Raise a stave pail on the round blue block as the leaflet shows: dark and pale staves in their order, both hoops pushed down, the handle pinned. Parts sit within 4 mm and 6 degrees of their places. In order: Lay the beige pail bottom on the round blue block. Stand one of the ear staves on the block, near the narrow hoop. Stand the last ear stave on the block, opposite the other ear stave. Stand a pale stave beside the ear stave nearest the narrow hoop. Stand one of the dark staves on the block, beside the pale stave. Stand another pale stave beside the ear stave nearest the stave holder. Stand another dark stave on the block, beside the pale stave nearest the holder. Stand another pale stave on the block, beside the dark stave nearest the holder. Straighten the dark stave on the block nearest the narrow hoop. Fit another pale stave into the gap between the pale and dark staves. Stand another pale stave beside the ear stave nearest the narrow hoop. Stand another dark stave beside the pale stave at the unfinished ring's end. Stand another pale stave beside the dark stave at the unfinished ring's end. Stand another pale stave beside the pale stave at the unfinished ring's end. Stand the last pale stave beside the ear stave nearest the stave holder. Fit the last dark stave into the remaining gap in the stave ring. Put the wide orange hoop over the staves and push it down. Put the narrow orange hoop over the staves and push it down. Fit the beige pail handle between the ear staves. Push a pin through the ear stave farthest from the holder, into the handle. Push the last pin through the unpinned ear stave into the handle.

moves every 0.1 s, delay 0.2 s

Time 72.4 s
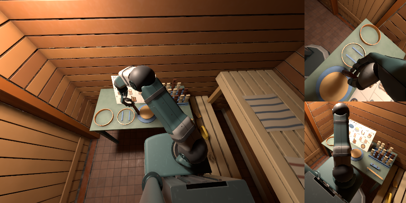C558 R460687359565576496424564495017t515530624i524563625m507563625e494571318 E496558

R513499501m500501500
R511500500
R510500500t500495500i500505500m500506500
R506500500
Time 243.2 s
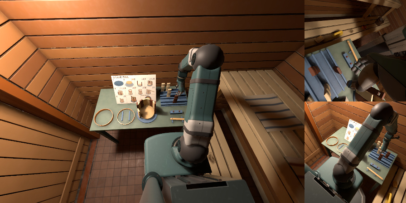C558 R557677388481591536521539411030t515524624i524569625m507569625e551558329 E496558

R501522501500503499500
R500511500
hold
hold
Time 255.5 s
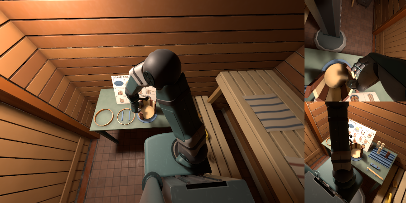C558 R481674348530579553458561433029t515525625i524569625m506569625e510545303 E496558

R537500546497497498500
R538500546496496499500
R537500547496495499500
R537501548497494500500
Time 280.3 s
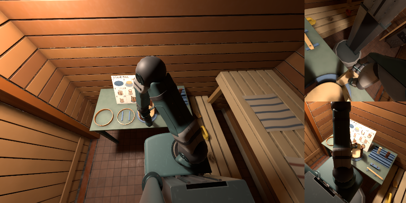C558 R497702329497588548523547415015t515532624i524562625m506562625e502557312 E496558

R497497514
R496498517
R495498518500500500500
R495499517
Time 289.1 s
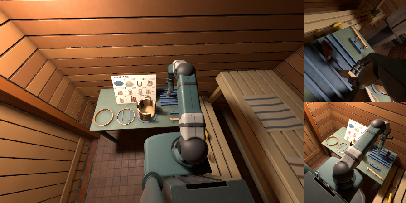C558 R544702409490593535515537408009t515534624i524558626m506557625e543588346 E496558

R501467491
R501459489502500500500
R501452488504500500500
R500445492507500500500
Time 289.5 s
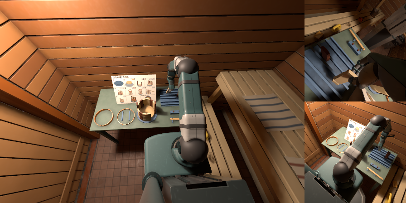C558 R544689407489593536515538408007t515535624i523557625m506556625e543575340 E496558

R500442496509500500500
R500442498510500500500
R500445498510499500500
R497457491508497500500
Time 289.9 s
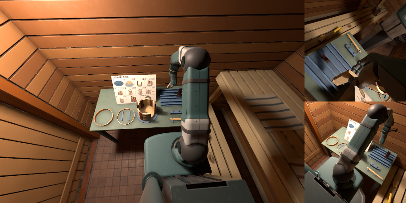C558 R544668404489588546515547413007t515535624i523557625m506556625e543559330 E496558

R494472481505493500500
R490486467503486501500
R487495455502480501500
R485499448501477500500
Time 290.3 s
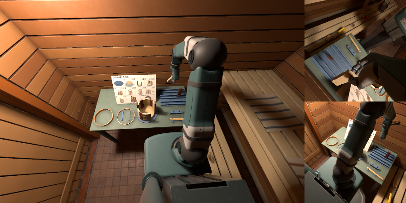C558 R543648400486582556519557420007t515535624i523557625m506556625e543546316 E496558

R484500446500477500500
R484500446500476500500
R484500447500475500500
R484500447501475500500
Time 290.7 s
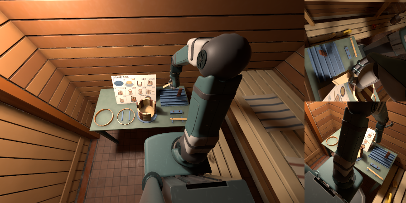C558 R536647378468580550543560432007t515535624i523557625m506556625e542536298 E496558

R484500448501475500500
R486502452500476500500
R488506459500479500500
R493521473500487500500
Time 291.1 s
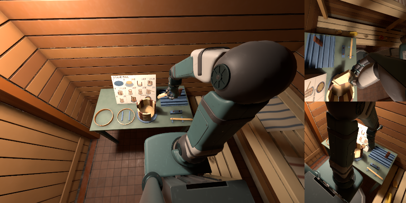C558 R528647354451579537565561454007t515535624i523557625m506556625e542530279 E496558

R498537486499494500500
R502551496
R504559499500501500500
R504561498
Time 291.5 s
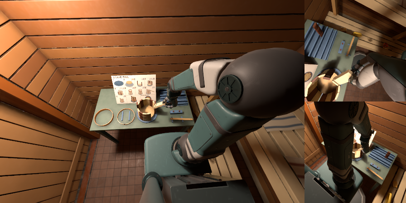C558 R525659341444579525573561470007t515535624i523557625m506556625e541531284 E496558

R505561498500502500500
R505558498500502500500
R504551499501502500500
R503537499
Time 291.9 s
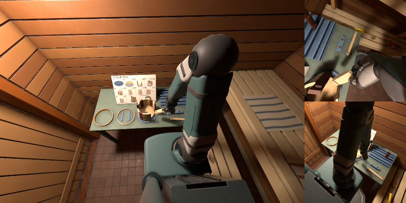C558 R526683340445579525573561469007t515535624i523557625m506556625e537540306 E496558

R502524499t500511497
R502512499500501500500
R501503500
hold
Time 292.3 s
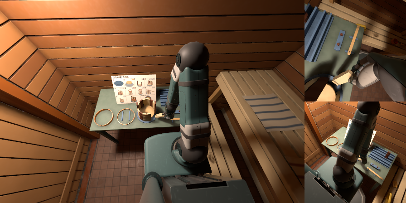C558 R528700339445579527572561468007t515535624i523557625m506556625e535553324 E496558

hold
R498501504500501500500
R495502509499502500500
R493504509499500500500
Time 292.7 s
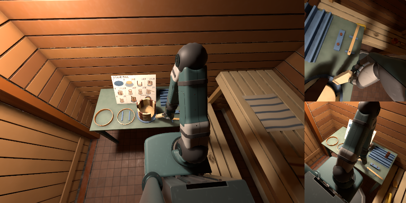C558 R528701339445579527572561467007t514535624i523557625m506557625e535554325 E496558

R492506507500498500500
R494506504
R496505502500499500500t500508497i500495498m500496498
R498503501t500503499i500498499m500499499
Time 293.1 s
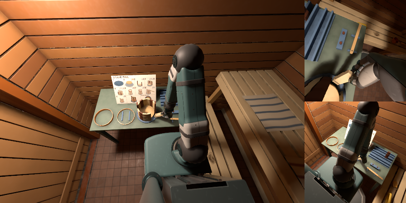C558 R525703343445580526572561467007t514535624i523557625m506557625e533556326 E496558

Rt500499500i500501500m500501500
Rt500497500i500504500m500503500
Rt500496500i500505500m500504500
hold
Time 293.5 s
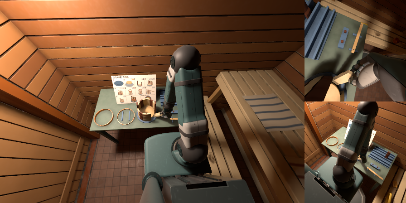C558 R524704343445580526573561467008t514534624i524557625m506557625e532557327 E496558

Rt500499500i499502500
hold
hold
R497498502
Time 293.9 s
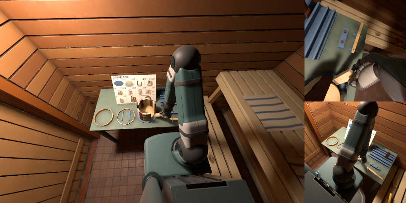C558 R524704343445580526573561467016t514531624i524562625m506561625e532557327 E496558

R493496504
R489495506
R487495508
R486495508
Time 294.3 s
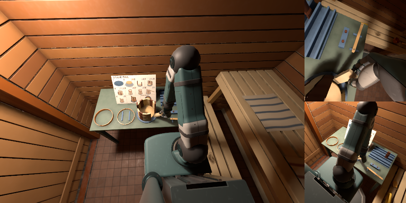C558 R522704344445580526573561467016t514531624i523562625m506561625e531557326 E496558

R485495508
R484496507m500501500
R484497506t501500500i501501500
R485498506m500502500
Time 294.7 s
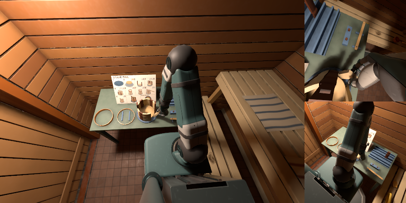C558 R515701348445579526572561467016t514531624i523562625m506561625e526555324 E496558

R487499505
R489500504
R491500503t500494500i500505500m500506500
R494500502t500493500i500506500
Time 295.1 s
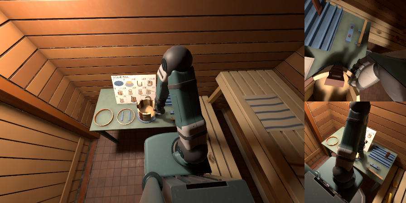C558 R509700350445579526572561467017t515531624i524563625m506563625e522556323 E496558

R498500501i500506500
Rt500498500i500502500
hold
hold
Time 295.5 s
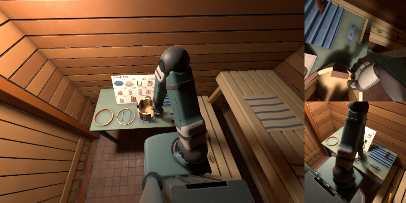C558 R507701351445579526572561467029t515525624i524569625m506568625e521556323 E496558

R500493500
R500484499
R500472497500499500500
R500463497t500499500
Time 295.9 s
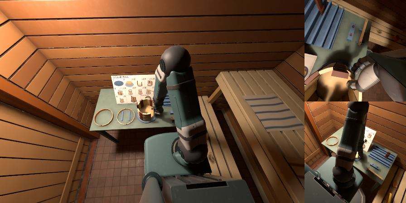C558 R507698351445579526572561467029t515525624i524569625m506569625e522555322 E496558

R503467501499502500500
R510478508498506499500
R523489521497513499500
R534497532496519499500
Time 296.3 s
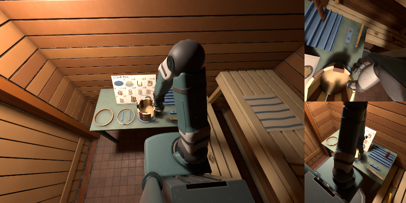C558 R509684352446580527571560464030t515524624i524569625m506569625e527544311 E496558

R540500537495522499500
R543500539495522499500
R543500540495522499500
R543500540495522499500
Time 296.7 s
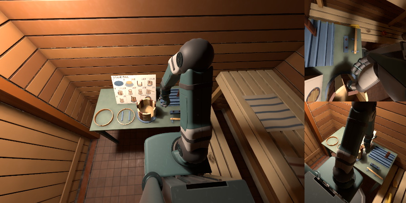C558 R524683365456583535560556443030t515524624i524569625m506569625e534546315 E496558

R543500540495521499500
R542500540495520499500
R542500541495519499500
R542500541495518499500
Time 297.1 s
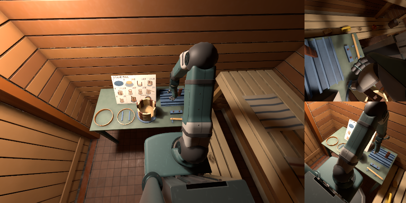C558 R544683383470587540539549422030t515524624i524569625m506569625e543554325 E496558

R543500541495517499500
R541502540495516499500
R536509535496514499500
R528517527497511499500
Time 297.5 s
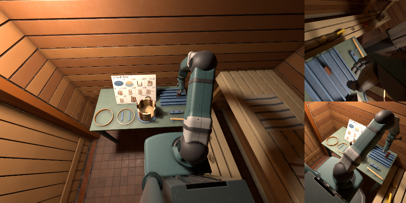C558 R563683401483591538518541410030t515524624i524569625m506569625e553567335 E496558

R516520516499506499500
R505519507
R500511502
hold
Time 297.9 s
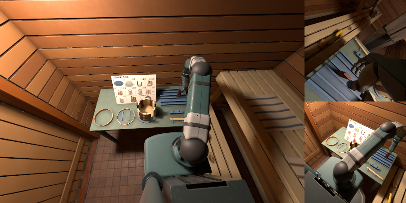C558 R574690411489593536506536407030t515524624i524569625m506569625e559585343 E496558

hold
hold
hold
hold
R500504500500501500500
